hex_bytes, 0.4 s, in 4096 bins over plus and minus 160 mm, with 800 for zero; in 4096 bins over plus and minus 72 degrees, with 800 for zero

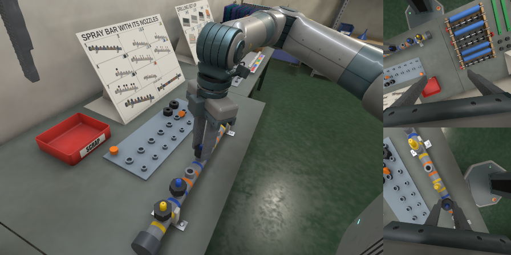R 64 380 401, 0 100 0, 48 0 -88, 33. L -258 151 238, 0 100 0, -63 0 -78, 128. Base. Camera 470, 6 61 79, 99 -10 0

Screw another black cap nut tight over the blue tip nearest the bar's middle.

7F77FE7F97FF8019E9FFF800800800800800800000800800800
